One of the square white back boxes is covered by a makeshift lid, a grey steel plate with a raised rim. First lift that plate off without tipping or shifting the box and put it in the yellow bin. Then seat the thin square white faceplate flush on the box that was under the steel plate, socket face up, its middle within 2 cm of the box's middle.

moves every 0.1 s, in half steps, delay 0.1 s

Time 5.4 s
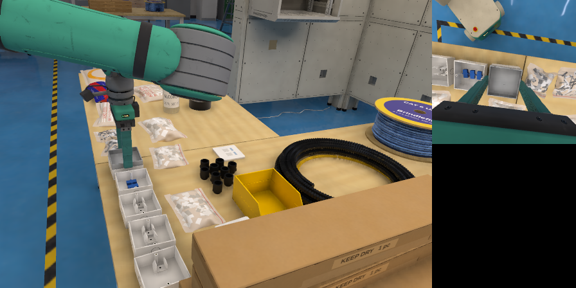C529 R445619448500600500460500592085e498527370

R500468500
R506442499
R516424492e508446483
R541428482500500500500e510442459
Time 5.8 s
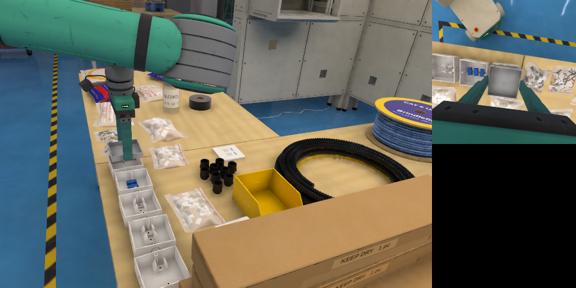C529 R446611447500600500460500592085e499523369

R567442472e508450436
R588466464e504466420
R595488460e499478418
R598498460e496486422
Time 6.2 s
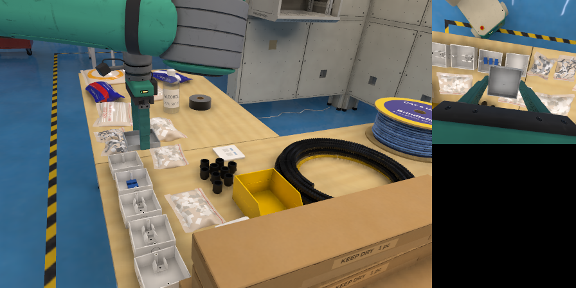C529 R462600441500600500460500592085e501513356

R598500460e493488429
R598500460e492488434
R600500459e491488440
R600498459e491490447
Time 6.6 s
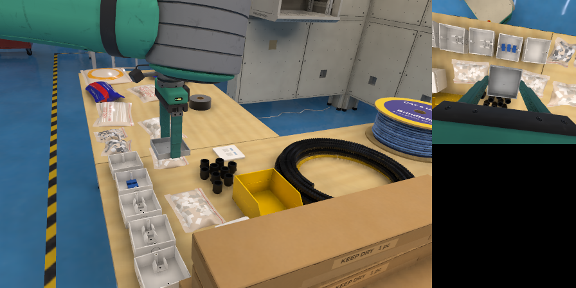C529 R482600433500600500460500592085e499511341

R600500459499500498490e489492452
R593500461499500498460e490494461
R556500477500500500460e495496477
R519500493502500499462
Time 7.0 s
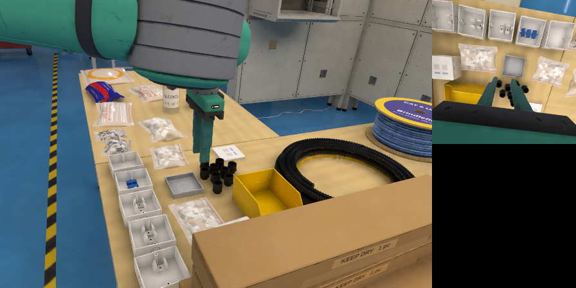C529 R503600424500600500460500592028e497509331

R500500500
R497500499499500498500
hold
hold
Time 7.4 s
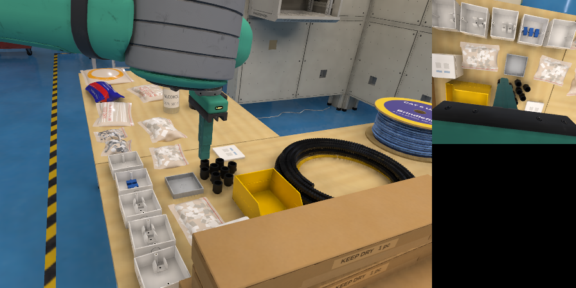C529 R503600424500600500459500591000e497509330

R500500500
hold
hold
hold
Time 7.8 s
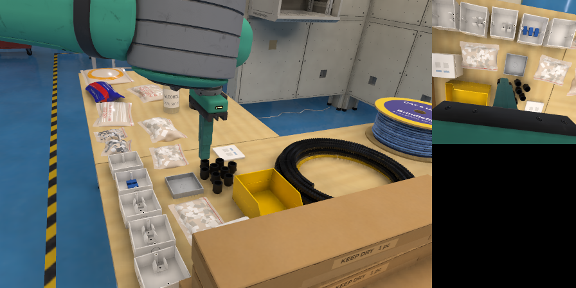C529 R503601425500600500459500591000e497509330

hold
R486504504500500500540
R472512512500500500540
R455528523500500500540
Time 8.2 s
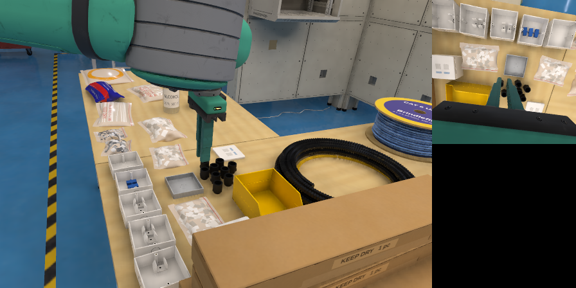C529 R501601424500600500460500592031e497509330

R447544528500500500540
R453550522500500500540e505530527
R466550514500500500525e503528520
R483540506e500524512
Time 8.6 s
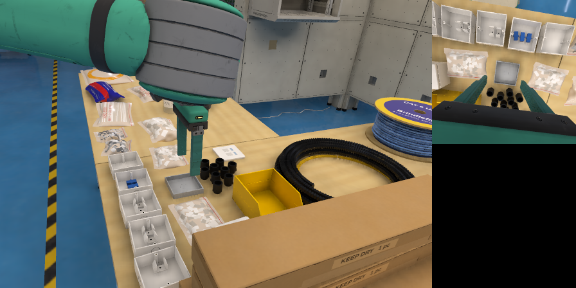C529 R491610429500600500460500592106e498515335

R492526503
R498512501
hold
hold
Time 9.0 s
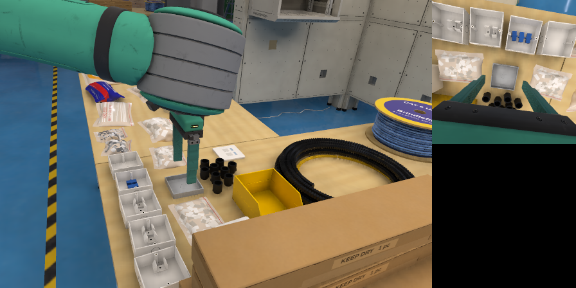C529 R490615430500600500460500592106e498519337

hold
hold
hold
hold
R504498500
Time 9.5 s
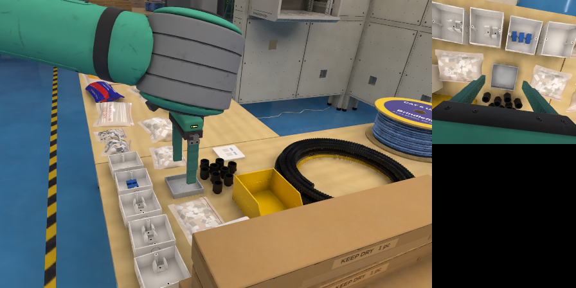C529 R490615430500600500460500592106e498519337

hold
R502500499
R498500501
hold
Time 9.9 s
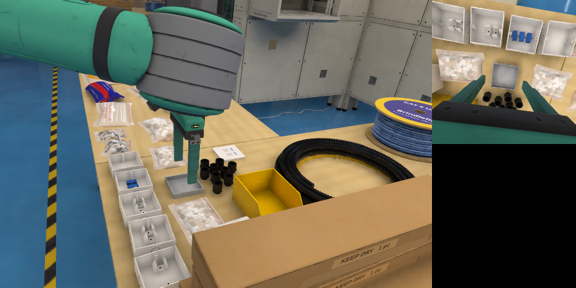C529 R490615430500600500460500592106e498519337

R500506500
R500516500
R500530500
R501542497
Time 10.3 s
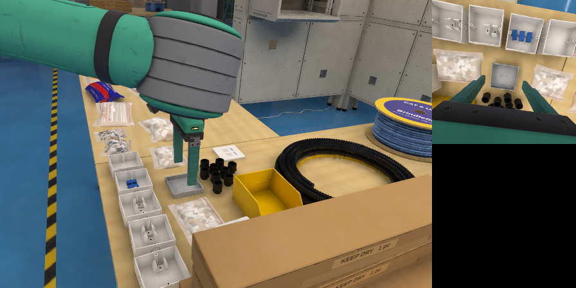C529 R490618430500600500460500592106e498520337

R500544500
R499536503e499518506
R499528503e500512507
R501518502e499508503
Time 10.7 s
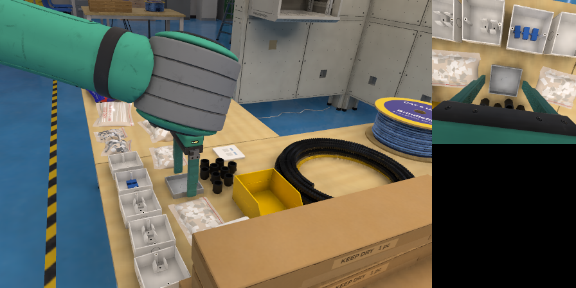C529 R490626430500600500460500592106e497525338

R498510501
hold
hold
R501500497500500500466
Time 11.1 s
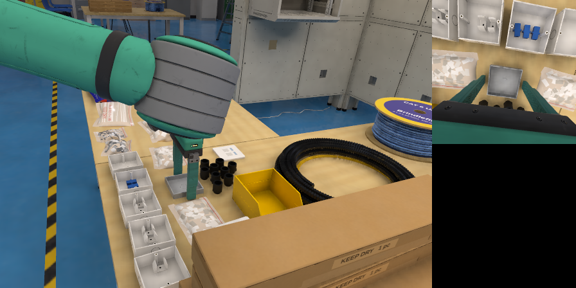C529 R490628430500600500460500592106e497526339

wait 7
R498500501
hold
hold
hold
hold
hold
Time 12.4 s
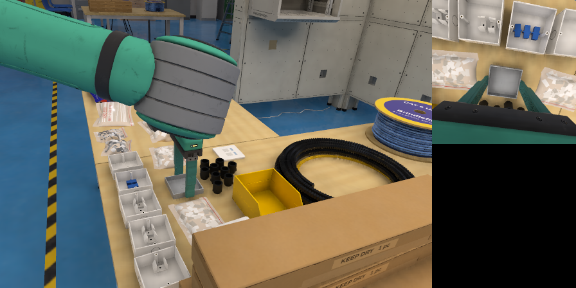C529 R490628430500600500460500592085e497527339

R500484500
R501466497
R502438496
R511418498e504446488
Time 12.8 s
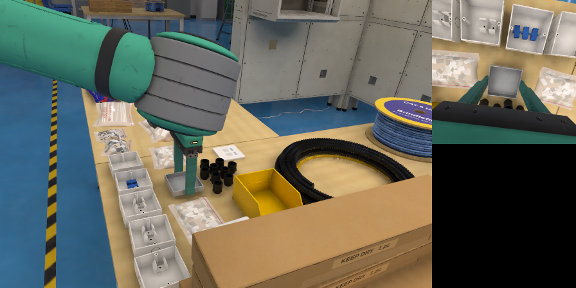C529 R490625430500600500460500591085e497525338

R529408489e503438479
R550412478e498440471
R573432469e494454464
R587454465e492468465
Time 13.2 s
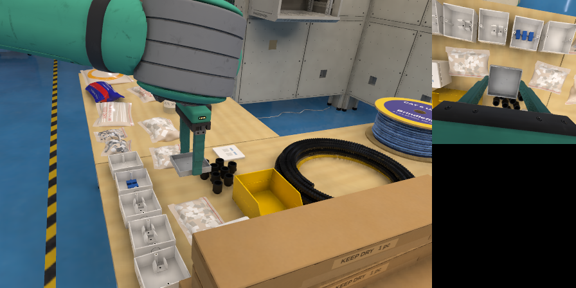C529 R496607427500600500460500592085e498513333

R598476460e493482469
R600492459e493492474
R601498458e495500480
R600500459e496502486
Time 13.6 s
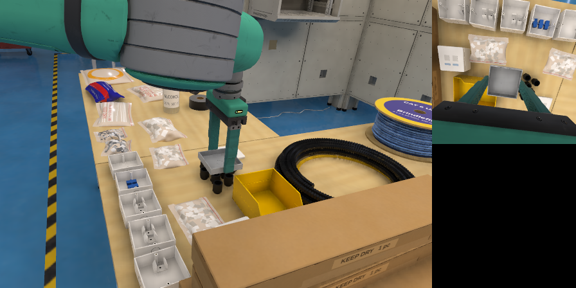C529 R516600419499600500460500592085e496509327

R597502459e497502492
R592504462e499504498
R579506467e501506502
R561508474e500508504
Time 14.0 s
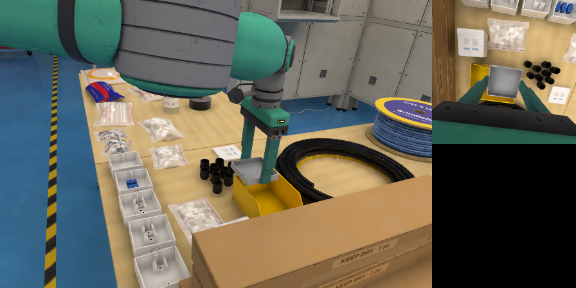C529 R537601411499600500460500592085e496510325

R542508481e500506504
R526508489
R511504495
R503500501
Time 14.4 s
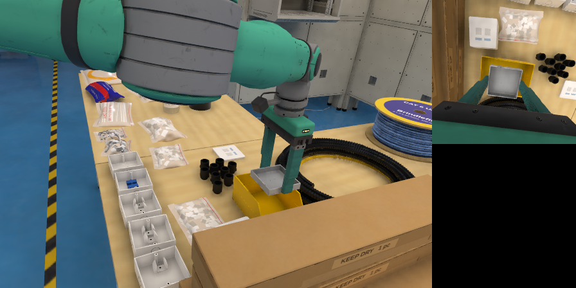C529 R546603406500600500460500592085e496511326

hold
R499500503
hold
hold
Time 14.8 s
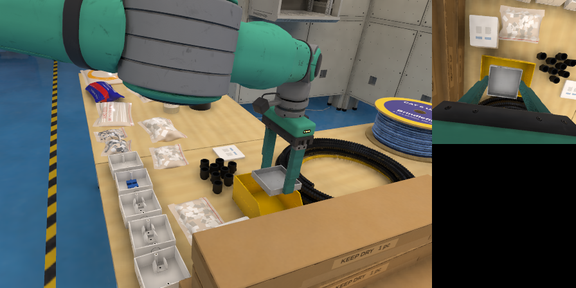C529 R547603406500600500460500592085e496511326

R499510498
R497526499
R497548499
R498564501e500534507
